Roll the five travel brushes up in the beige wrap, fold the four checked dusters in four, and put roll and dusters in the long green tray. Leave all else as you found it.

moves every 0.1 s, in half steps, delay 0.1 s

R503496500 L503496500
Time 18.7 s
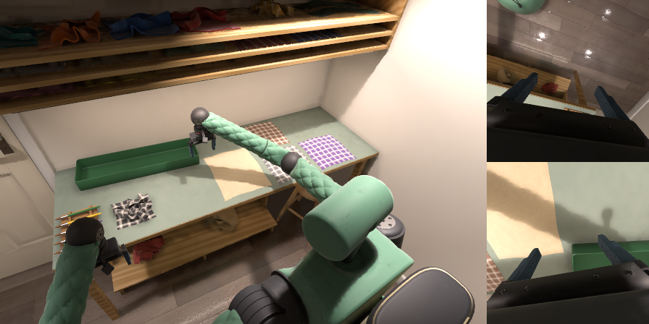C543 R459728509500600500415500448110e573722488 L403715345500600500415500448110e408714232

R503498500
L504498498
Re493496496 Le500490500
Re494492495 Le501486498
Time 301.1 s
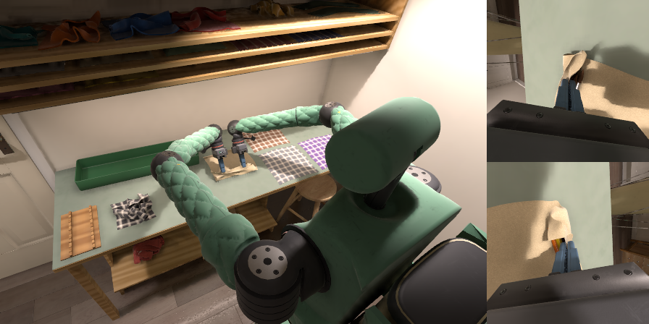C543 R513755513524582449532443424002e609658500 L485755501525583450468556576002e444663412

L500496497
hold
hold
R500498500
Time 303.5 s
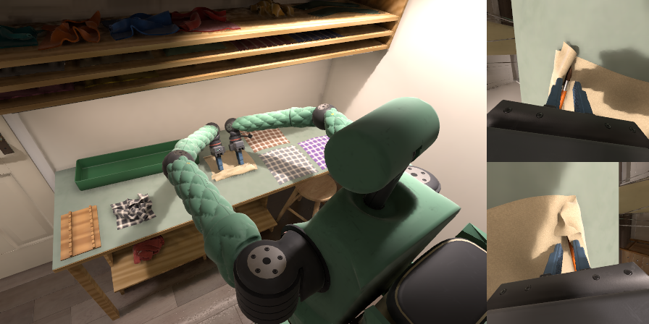C543 R509756521524583450532445423025e603660498 L482757508524583450468555577026e452665417

R485498527522500511504 L485498527522500511504
R487490528524500512500e489490501 L485492527524500512500
R491484529526500512505 L486486525528500513505
R494478529530500515500 L483478523530500515500
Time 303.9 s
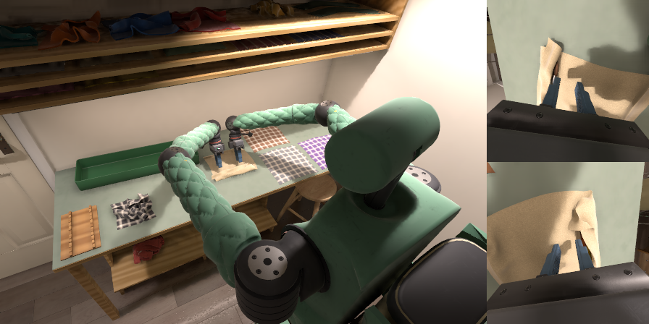C543 R506756527517592465536462415034e605656499 L479756515516592465464538585035e449661416

R496476523528500513500 L487474518528500513500
R500480513519500508500 L494480510519500508500
hold
hold
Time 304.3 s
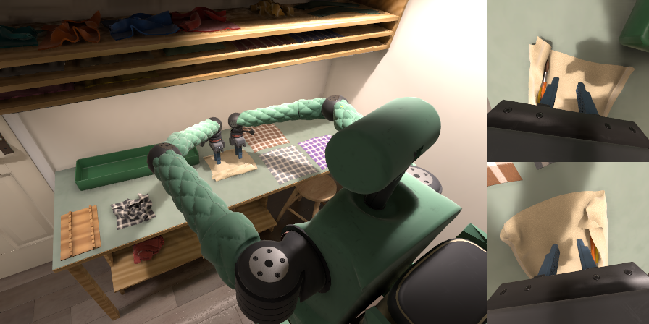C543 R506752532509598481538479410034e612650501 L477752519509598481462521590034e442654412

hold
R508490475509500505491 L510492477509500505491e491494495
R519484450518500510482 L521484454519500508482e461472475
R525478437522500511500 L527478441522500511500e456468468
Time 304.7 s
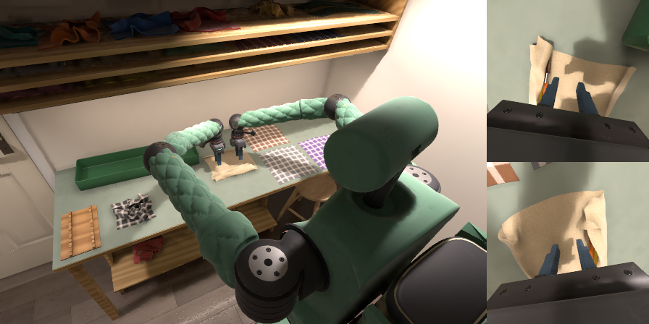C543 R507752529507599486539484409022e615649501 L478752516506599486462516591029e440652411

R525482434521500510494 L529482438521500510493e464478472
R524492439515500507500 L527492441515500507500e474488478
R523506446507500504497 L524504447509498502497e483504486
R520510452e508506499 L525512453e491510492
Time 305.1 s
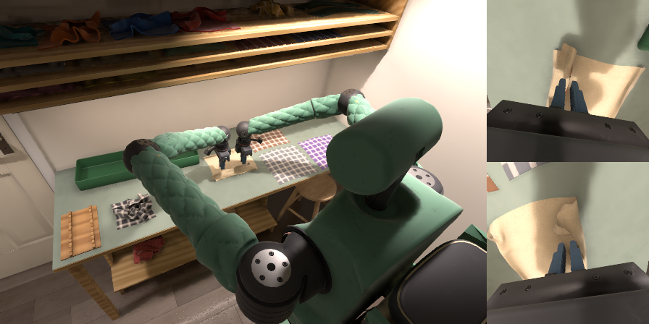C543 R512750515500600499539499408004e627643502 L484750503500600500461500592005e429643402

R522514453500500500495e506508500 L522514453498500499495
R519512456 L520510459
R515510461 L517510462
R508504478 L510506477500500500500
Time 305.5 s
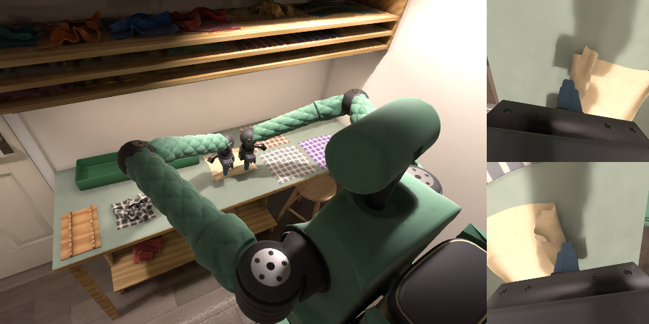C543 R517753506500600500539500408000e631643502 L489753494500600500461500592000e425642399

hold
R500498497
hold
R501498498 L501498498
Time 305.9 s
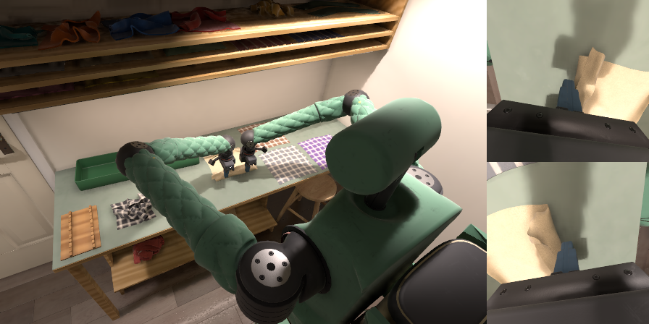C543 R517754504500600500539500408000e632643501 L490754493500600500461500592000e425643398

R510502503 L509506502
R516506509 L518514507
R515506510 L516514509
R507504511 L508506509
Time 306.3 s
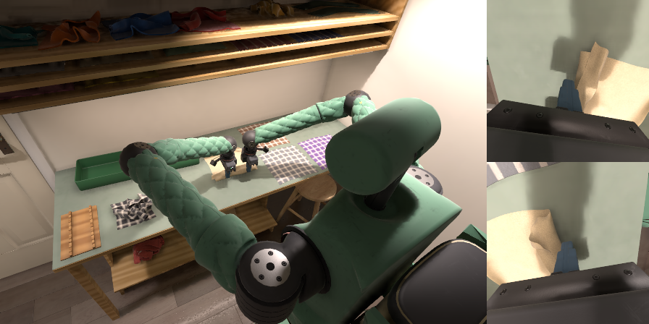C543 R520755506500600500539500408000e634644501 L492756494500600500461500592000e426644400

R498500511 L497500510
R492496512 L492498512
R491496511 L492496512
R491498511 L494492510
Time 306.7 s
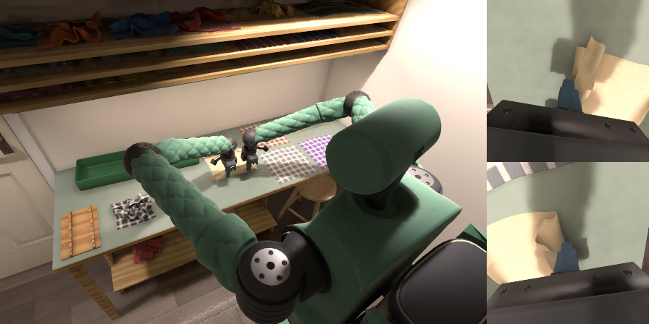C543 R519756509500600500539500408000e634645501 L492757497500600500461500592000e428646401

R494498510e476508500 L494492510
R495496509e479508500 L494494510
R494496510e479510500 L494494510
R492498512e476514500 L492496512
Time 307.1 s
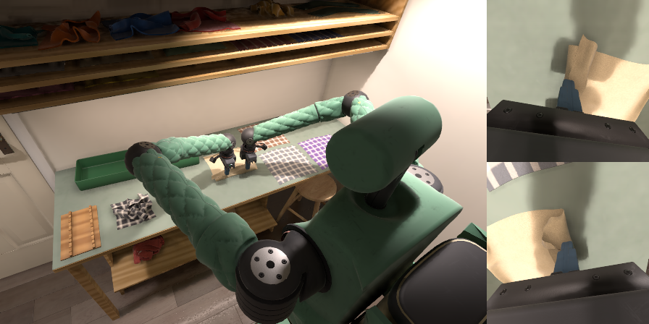C543 R518756512500600500539500408000e632645501 L490756500500600500461500592000e429646402

R490496515e476512500 L491496516
R490496515 L491496516
R491496516 L490496515
R491496516 L490496515
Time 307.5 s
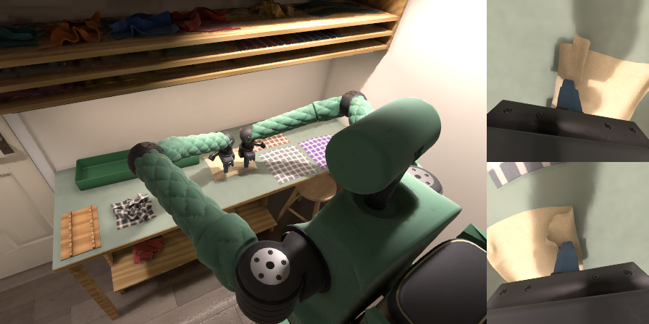C543 R516756516500600500539500408000e630645502 L489756504500600500461501592000e430647403

R491498513 L490498515
R493498515 L491500513e521516518
R493502515 L492502512
R493502515 L491502513
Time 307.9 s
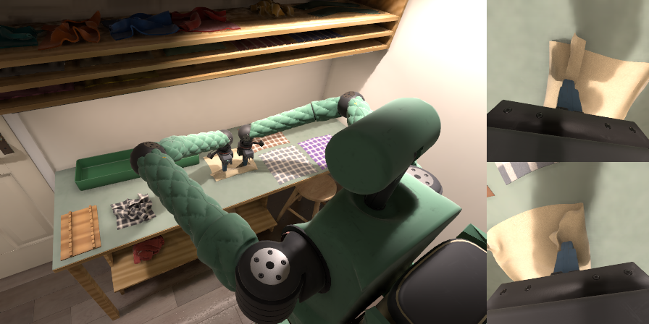C543 R514756519500600500539500408000e628646502 L487757507500600499461501592000e432648405

R491502513 L491502513
R490502515 L491502513
R490500515e466512500 L493500515
R490496515 L491498516
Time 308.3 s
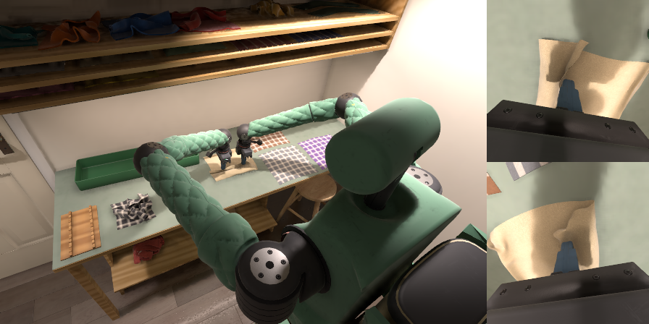C543 R512758523500600500539500408000e626647502 L485758511500600500461501592000e434649406

R489488519 L489490519
R489482522 L487480521
R489474522 L487472521e524502518
R489470519 L489468519
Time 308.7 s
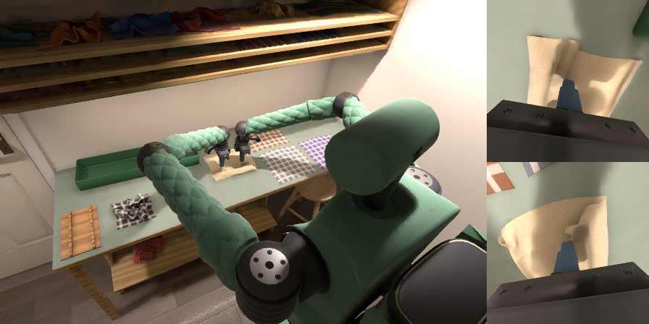C543 R510756528500600500539500408000e623647502 L482756516500600499461501592000e436650408

R492478509 L494476510
hold
R498496499 L498496499
hold
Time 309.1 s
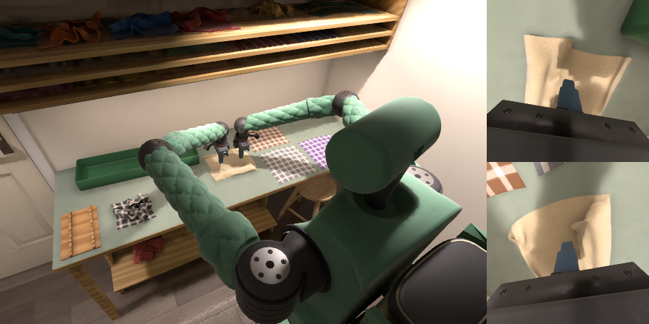C543 R509753530500600500539500408000e622645502 L481753518500600500461500592000e437648409

R499496502500500500514 L499496502500500500514
R489496522500498500509 L489494519500498500509
R478494547500496500515 L478494541500496500515
R471494559 L470496553500496500500
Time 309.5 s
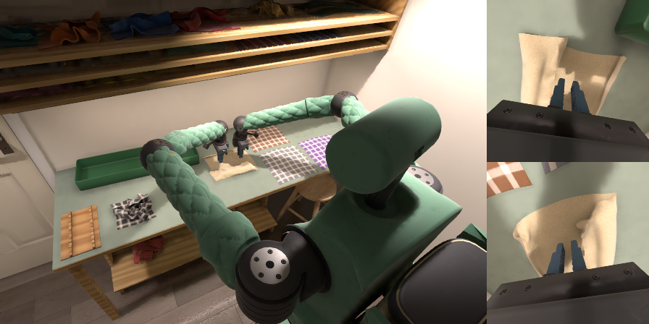C543 R507752534500600499540500409014e620646502 L480752522500600499460501592009e438649410

R471494562501496498510 L470496556502496501513
R472498555 L471498552502496501500
R475502547502498501506 L475502547502498501505
R479508540502498501500 L479508540502498501500
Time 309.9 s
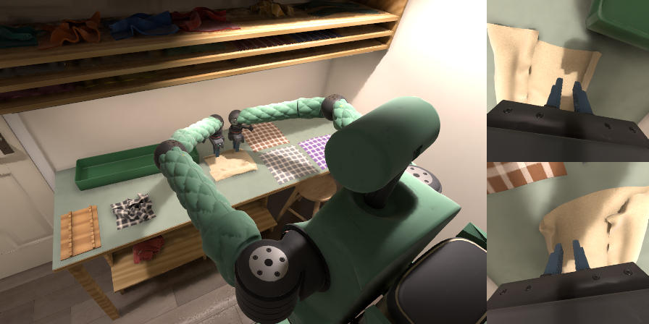C543 R501753548501600499543499410027e611649501 L473753535500600499457501590026e447654416

R483508533e441530489 L483506533
R490504518 L490504515e555532528
L496500502
hold
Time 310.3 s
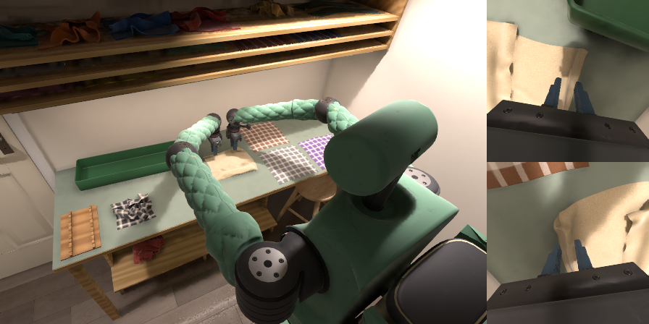C543 R498755554500600499543499410026e604653500 L470755541500600499457501590026e455658420

R501496496500498500500
R500498497
L500498497500498500500
hold
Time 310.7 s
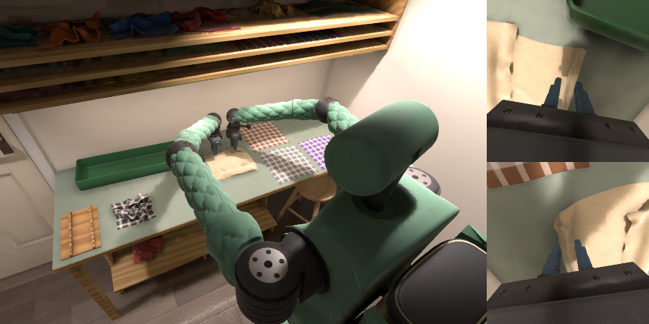C543 R498755554500600499544499410026e604652500 L470755541500600500456500590026e455658420

hold
hold
hold
R500494497 L500494494
R500494497 L500494494
